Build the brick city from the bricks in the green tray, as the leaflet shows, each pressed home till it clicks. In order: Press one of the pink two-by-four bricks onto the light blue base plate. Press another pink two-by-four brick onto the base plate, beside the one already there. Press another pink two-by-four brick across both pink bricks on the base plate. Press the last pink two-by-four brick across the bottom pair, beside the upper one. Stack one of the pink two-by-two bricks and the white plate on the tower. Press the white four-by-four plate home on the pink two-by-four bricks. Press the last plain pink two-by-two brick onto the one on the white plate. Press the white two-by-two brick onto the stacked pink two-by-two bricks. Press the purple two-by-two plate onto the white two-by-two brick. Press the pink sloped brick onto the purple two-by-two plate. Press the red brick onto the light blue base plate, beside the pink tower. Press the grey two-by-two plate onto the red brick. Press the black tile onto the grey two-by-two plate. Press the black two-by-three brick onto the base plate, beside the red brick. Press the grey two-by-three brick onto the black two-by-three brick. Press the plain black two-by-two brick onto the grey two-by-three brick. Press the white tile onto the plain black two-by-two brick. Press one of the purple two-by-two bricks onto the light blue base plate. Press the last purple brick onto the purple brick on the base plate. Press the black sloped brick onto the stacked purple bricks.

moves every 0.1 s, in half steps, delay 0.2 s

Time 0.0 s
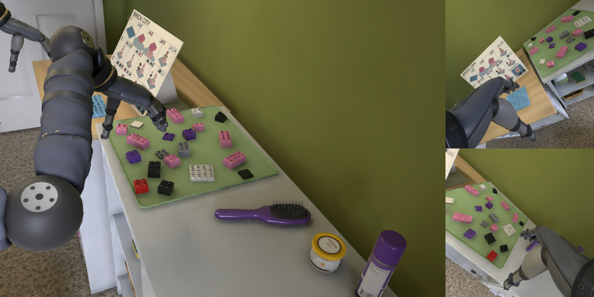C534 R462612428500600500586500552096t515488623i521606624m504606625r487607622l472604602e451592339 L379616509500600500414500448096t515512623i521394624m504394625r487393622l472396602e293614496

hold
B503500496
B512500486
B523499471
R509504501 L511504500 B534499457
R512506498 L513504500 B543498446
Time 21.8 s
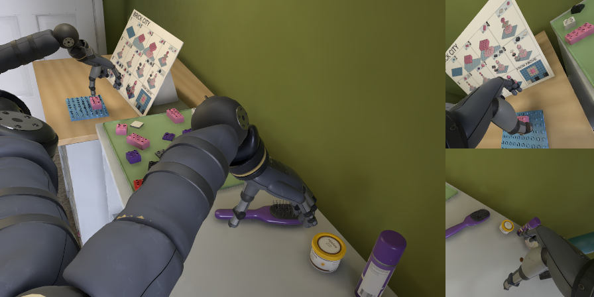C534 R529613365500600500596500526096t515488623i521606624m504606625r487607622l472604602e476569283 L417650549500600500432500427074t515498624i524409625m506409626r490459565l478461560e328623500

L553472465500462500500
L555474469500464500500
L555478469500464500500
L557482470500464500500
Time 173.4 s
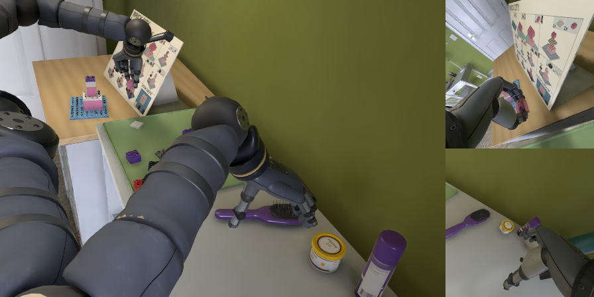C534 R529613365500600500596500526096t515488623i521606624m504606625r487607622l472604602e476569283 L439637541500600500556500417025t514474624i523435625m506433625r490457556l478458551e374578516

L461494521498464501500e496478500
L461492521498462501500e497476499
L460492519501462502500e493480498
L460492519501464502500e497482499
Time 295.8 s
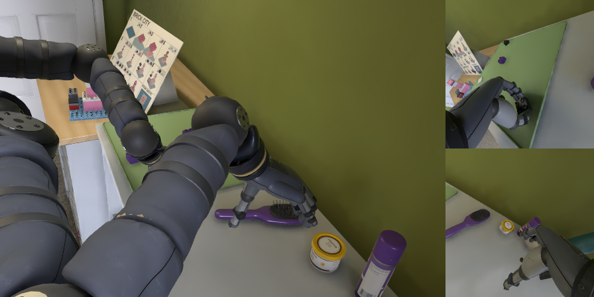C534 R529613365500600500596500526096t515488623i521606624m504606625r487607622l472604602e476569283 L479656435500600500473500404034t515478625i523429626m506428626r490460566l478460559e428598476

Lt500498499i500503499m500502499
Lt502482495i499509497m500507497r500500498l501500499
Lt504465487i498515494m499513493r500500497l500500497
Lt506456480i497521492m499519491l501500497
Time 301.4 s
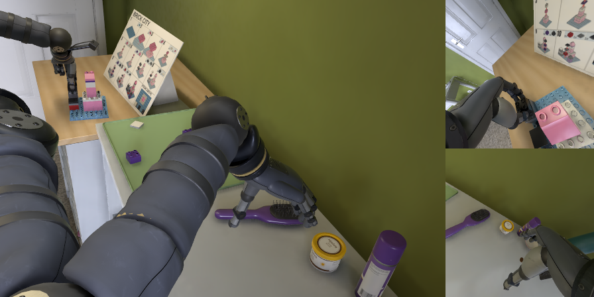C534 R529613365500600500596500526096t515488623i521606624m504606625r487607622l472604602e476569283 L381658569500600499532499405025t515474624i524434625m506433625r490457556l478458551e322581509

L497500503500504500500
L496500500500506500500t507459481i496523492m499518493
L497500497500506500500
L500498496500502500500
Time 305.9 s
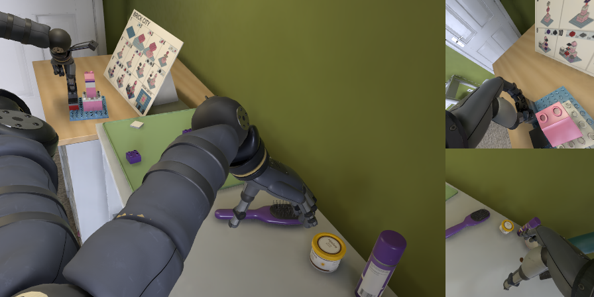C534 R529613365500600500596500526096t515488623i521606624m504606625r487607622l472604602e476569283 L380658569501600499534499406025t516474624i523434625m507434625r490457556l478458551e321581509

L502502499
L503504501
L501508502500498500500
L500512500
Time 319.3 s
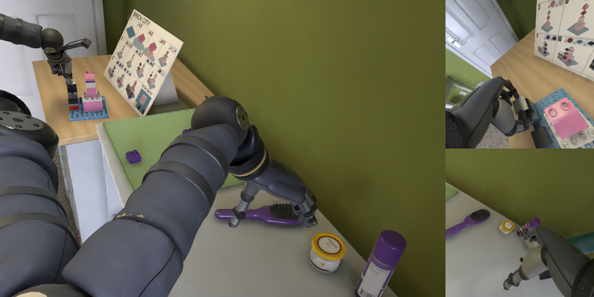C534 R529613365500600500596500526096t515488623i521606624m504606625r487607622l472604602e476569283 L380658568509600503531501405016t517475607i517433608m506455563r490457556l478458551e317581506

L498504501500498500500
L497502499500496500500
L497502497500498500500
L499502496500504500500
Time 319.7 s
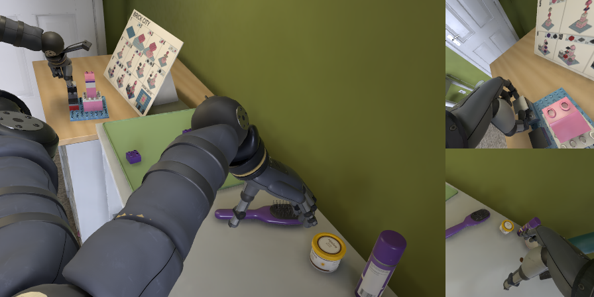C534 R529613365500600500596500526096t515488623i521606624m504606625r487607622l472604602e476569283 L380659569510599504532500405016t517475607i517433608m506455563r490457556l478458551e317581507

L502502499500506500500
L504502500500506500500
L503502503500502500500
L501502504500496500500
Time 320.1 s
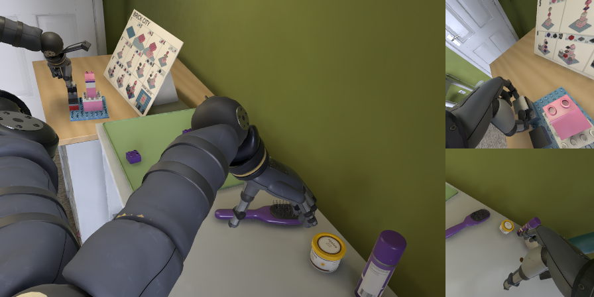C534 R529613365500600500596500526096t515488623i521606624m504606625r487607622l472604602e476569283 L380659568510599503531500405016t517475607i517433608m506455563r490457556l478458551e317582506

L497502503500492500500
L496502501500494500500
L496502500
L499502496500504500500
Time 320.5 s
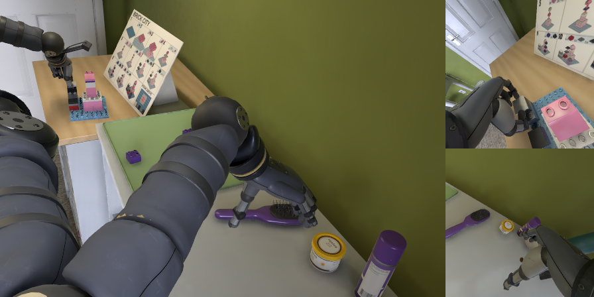C534 R529613365500600500596500526096t515488623i521606624m504606625r487607622l472604602e476569283 L380659569510599504533500406016t517475607i518433608m506455563r490457556l478458551e317582507

L501502497500506500500
L504502499500506500500t499497498i501505498
Lt499499500i500502500
Lt500501500i500499500
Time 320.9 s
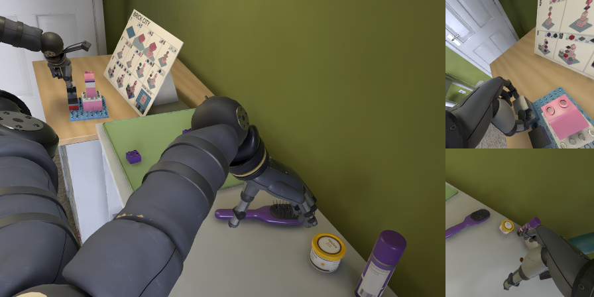C534 R529613365500600500596500526096t515488623i521606624m504606625r487607622l472604602e476569283 L380659568510599503531500405016t517475607i517433608m506455563r490457556l478458551e317582506

Lt500503500i500498500
Lt500504501i500497500
Lt500505501i500496500
Lt499503500
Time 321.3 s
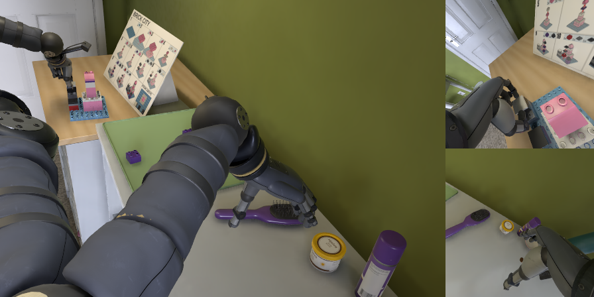C534 R529613365500600500596500526096t515488623i521606624m504606625r487607622l472604602e476569283 L380660568510599503530500405019t517477607i517431608m506455563r490457556l478458551e317582506

Lt500501499m500501505r500501502l501502502
L500498500501500502500i499499500m500502507r500502506l500502505
L503490501497498510500m500501509r500501505l500501504
L504480500494496517500m500500506r500501503l500501503
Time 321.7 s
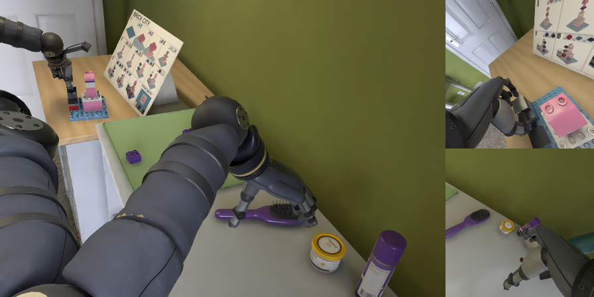C534 R529613365500600500596500526096t515488623i521606624m504606625r487607622l472604602e476569283 L380660568509600503530500405024t516480607i517427608m506456565r490458557l479460552e317582506

L504484500495496515500m500499504r500502504l500500502
Lm500500503
Ll501500502
Lt500495500i500504500m500500501r500499503l501500503
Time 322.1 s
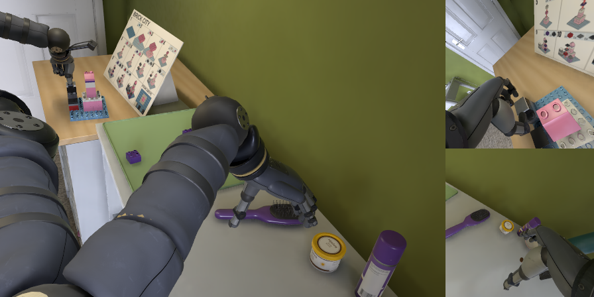C534 R529613365500600500596500526096t515488623i521606624m504606625r487607622l472604602e476569283 L380657568500600500532500405023t517480607i516427608m506456573r490461563l478461557e321581509

Lt501488500i502512500
Lt501488500
Lt500496500i500500499
Lt500501499i500501499m500500499r500500498l500500499
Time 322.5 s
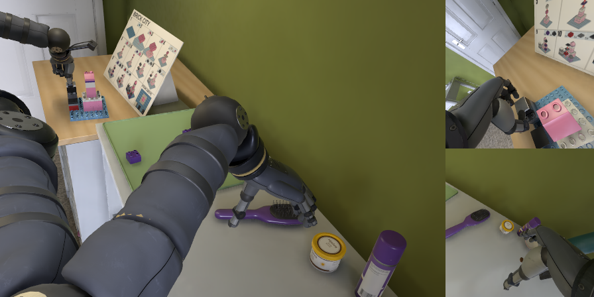C534 R529613365500600500596500526096t515488623i521606624m504606625r487607622l472604602e476569283 L380657568500600500532500405009t517471607i518436608m506457574r490460566l479461559e321581509

Lt500502500i500502500m500500501r500500499l500501500
Lm500500501
Lt500497500m500500501r500500501l500500501
Lt500499500
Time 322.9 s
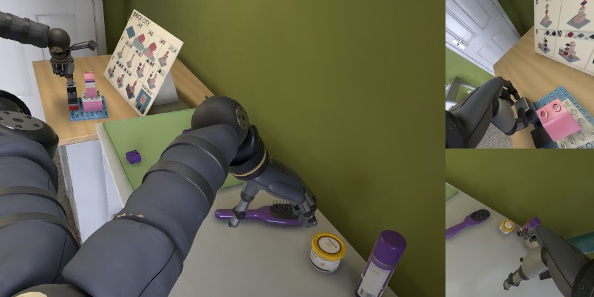C534 R529613365500600500596500526096t515488623i521606624m504606625r487607622l472604602e476569283 L380657568500600500532500405009t517471607i518438608m506457574r490460565l479461559e320581509

Lt500496498i500503498m500500498r500500499l500499499
Lt500501500i500501500m500500499r499500500l501500500
Lt500498499i500503499m500500499r500500499l501500499
L500502500t500499501i500499501m500500501r500500501l500500501
L500510500t500498500i500501500r501500500l500500499
L500520500i500499501r500500501l500500501
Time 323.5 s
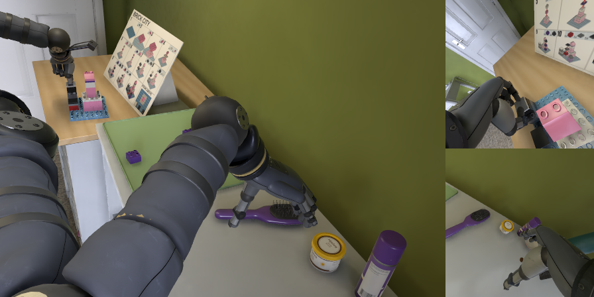C534 R529613365500600500596500526096t515488623i521606624m504606625r487607622l472604602e476569283 L380657568500600500532500405005t517468606i518440607m506457573r490460565l479461559e320581509

L500526500
L497528499t500500501
hold
Lt500501502i499498502
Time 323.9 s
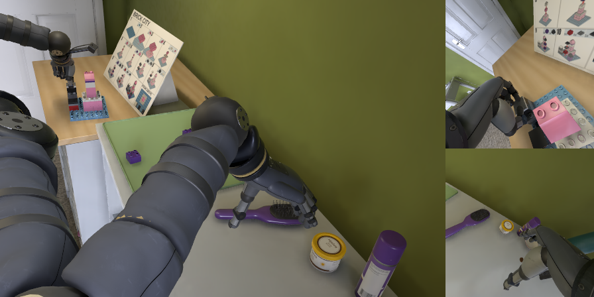C534 R529613365500600501596500526096t515488623i521606624m504606625r487607622l472604602e476569283 L380659568501600501532501405003t517466605i518440606m506457574r490460566l479461560e321581509

L498518501
L497510499i499498503
L497506499
L498502501t500502503i499498503
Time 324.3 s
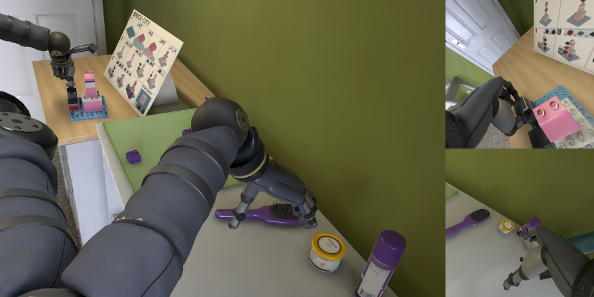C534 R529613365500600501596500526096t515488623i521606624m504606625r487607622l472604602e476569283 L380659568501600501532501405003t517466605i518440606m506457574r490460566l479461560e321581509

Lt501503502
hold
hold
L498480501
Re500502500 L497458499e490486495
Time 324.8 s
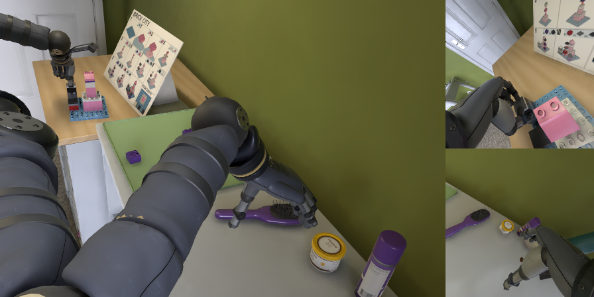C534 R529613365500600500596500526096t515488623i521606624m504606625r487607622l472604602e476569283 L380659568500600501532501405004t518467607i518439608m506457574r490460566l479461560e321581509

L500452500t500499500
L502462499t499499499i500501499
L500474500
L500484500
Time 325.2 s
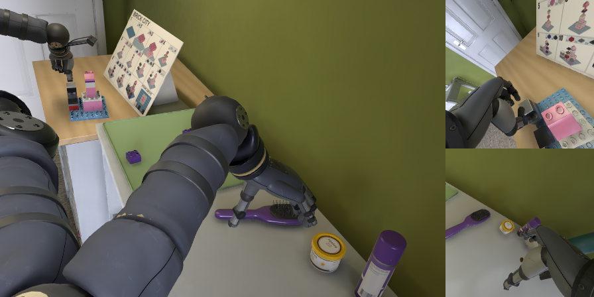C534 R529613365500600500596500526096t515488623i521606624m504606625r487607622l472604602e476569283 L380652568500600501532500405006t518468608i518438609m506457574r490460566l479461560e319579508

L500492500i500501499
hold
hold
hold
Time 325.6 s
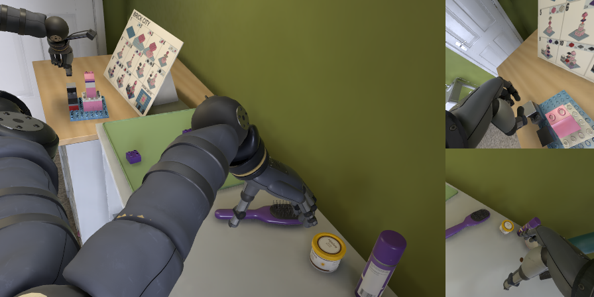C534 R529613365500600500596500526096t515488623i521606624m504606625r487607622l472604602e476569283 L380648568500600500532500405005t517467607i518439608m506457574r490460566l479461560e318579507

Lt500500501i500499502m500500501
Lt501508509i498490511m499500510
Lt501524517i499475517m498486534
Lt498537516i502463514m499463547
Lt499533509i506468505m499442539
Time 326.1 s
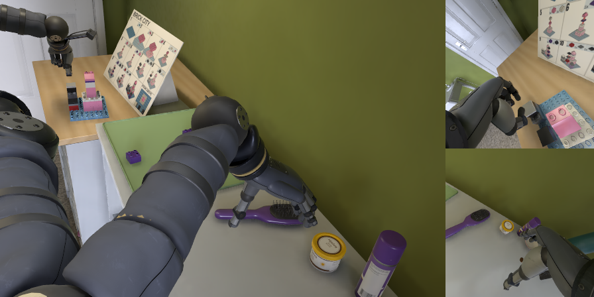C534 R529613365500600500596500526096t515488623i521606624m504606625r487607622l472604602e476569283 L380648568500600500532500405019t518476616i516428620m506457587r490460566l479461560e318579507

Lt499522500i506484500m501449518
Lt499510498i505493498m502470503
Lt498506499m502489499
hold
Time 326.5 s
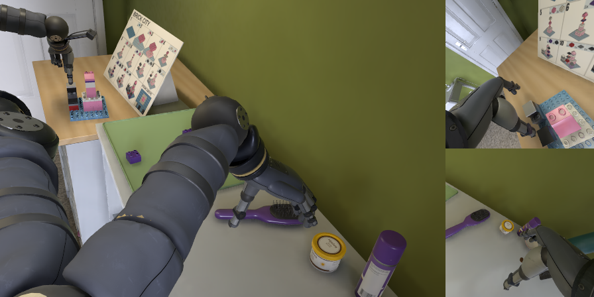C534 R529613365500600500596500526096t515488623i521606624m504606625r487607622l472604602e476569283 L380648568500600500532500405094t517508624i522398626m505400626r490460566l479461560e318579507

hold
hold
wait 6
L500478500t500488502i500506501m500506500
L504456499500502500500t500482502i500512501m500512500
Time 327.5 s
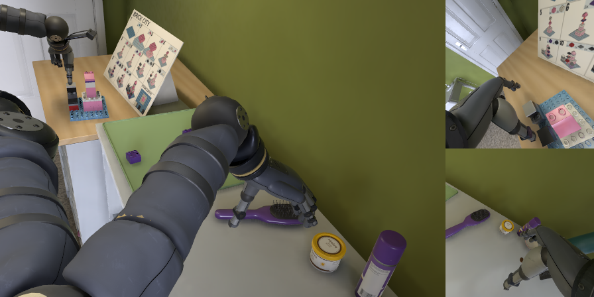C534 R529613365500600500596500526096t515488623i521606624m504606625r487607622l472604602e476569283 L380648568500600500532500405096t515512623i524396625m507394625r490460566l479461560e318579507

L520440486500508500500i500510500m500512500
L542436474500514500500t500488500m500512500
L564454459500522500500t500489500i500506499m500512500
L582476451500530500500t500487500i500510500m500512500
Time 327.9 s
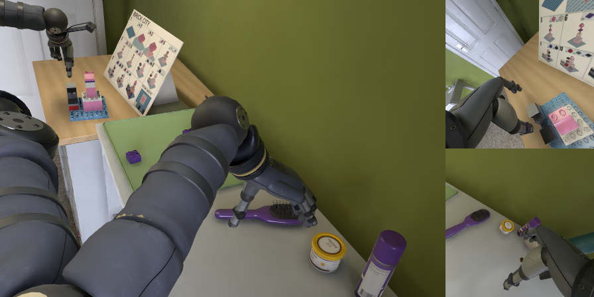C534 R529613365500600500596500526096t515488623i521606624m504606625r487607622l472604602e476569283 L382640567500600501529500404076t515497625i523408627m507404625r490460566l479461560e317578507

L591494445498532501500t500494500i500511500m500512500e534484517
L590502444498532501500t500497500i500511500m500505500e541482519
L590504444500532500500t500498500i500504500m500505500e550484520
L590504444500534500500i500505500m500503500
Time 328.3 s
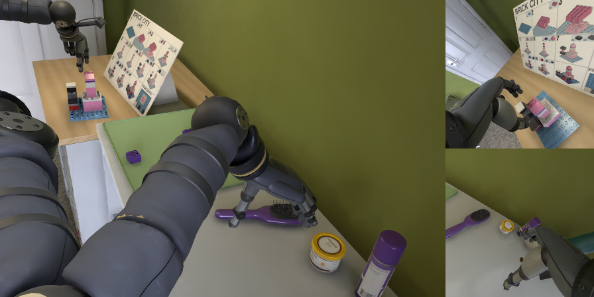C534 R529612365500600500596500526096t515488623i521606624m504606625r487607622l472604602e476569283 L401634555500600500507500400050t515484625i524418626m507420625r490460566l479461560e325574511

L591504445500534500500t500501500i500501500m500501500
L591506445500532500500t501491499i500507499m500505499r500500499l500500499
L590506444500532500500t500499500i500502500m500501500e561490516
L590506444499532498500t501491498i500505499m500505499e564488513
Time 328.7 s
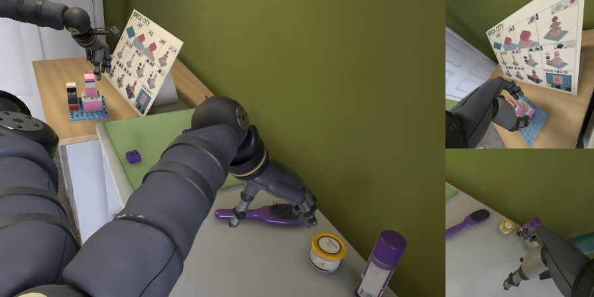C534 R529613365500600500596500526096t515488623i521606624m504606625r487607622l472604602e476569283 L420635543500600500482500402045t515484625i524423626m506423625r490460566l479461560e337573515

L588506444499532498500t500503500i500498500m500499500e565490510
L588504444500534500500r500500501e567492507
L591504445500534500500m500498501e572498505
L590506444499532498500e571496502
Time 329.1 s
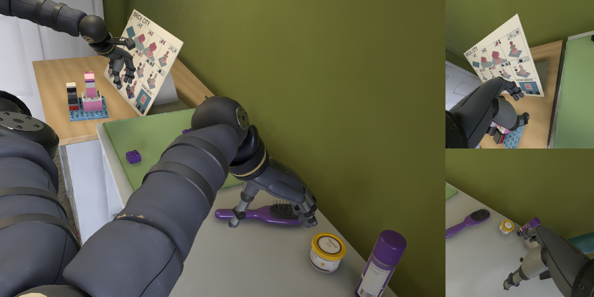C534 R529613365500600500596500526096t515488623i521606624m504606625r487607622l472604602e476569283 L437636533500600500462500408035t516477624i524427625m506427625r490460565l478461559e348571517

L590506444499532498500
L588504444500532500500
L589504446500532500500
L591506445499532498500e574502488
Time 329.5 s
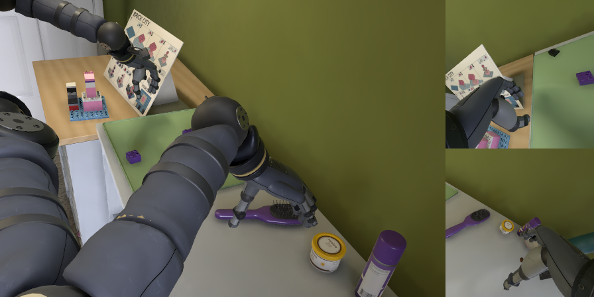C534 R529613365500600500596500526096t515488623i521606624m504606625r487607622l472604602e476569283 L457637520500600500440500420042t515482624i524425625m506425626r490460566l478461559e364570517

L588512444499532498500e573502484
L586516445500532500500
L576526453500528500500
L563536462499524498500
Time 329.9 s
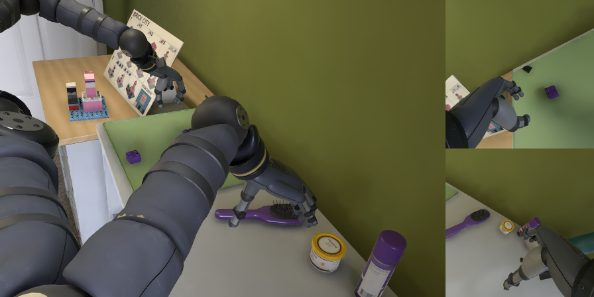C534 R529613365500600500596500526096t515488623i521606624m504606625r487607622l472604602e476569283 L478639507500600500421500439042t515482624i524425625m506425626r490460566l478461559e385571513

L538542475499514498500
L517538489499506498500
L504524499
L500508500
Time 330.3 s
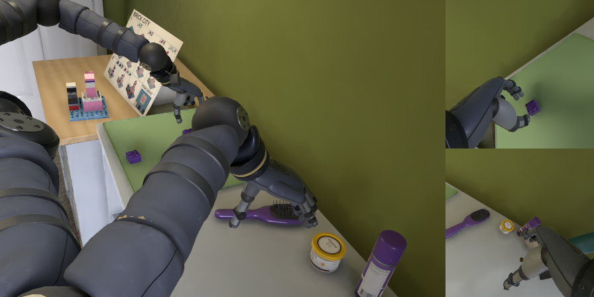C534 R529613365500600500596500526096t515488623i521606624m504606625r487607622l472604602e476569283 L490646499499600500413499451042t515482624i524425625m506425626r490460566l478461559e393576510

hold
hold
L498510501
L497522499502498499500e506508498
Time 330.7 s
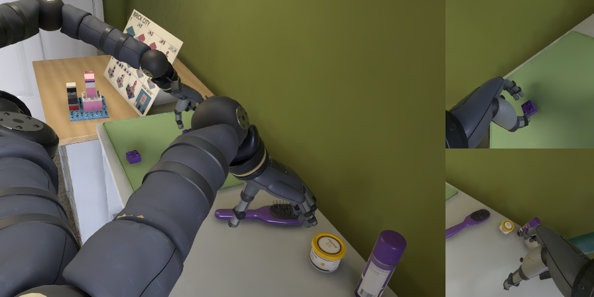C534 R529613365500600500596500526096t515488623i521606624m504606625r487607622l472604602e476569283 L490649499500600500412500452042t515482624i524425625m506425626r490460566l478461559e394578510

L498528501e509510497
L500526500e506512498
L500522500e504512499
L499516498
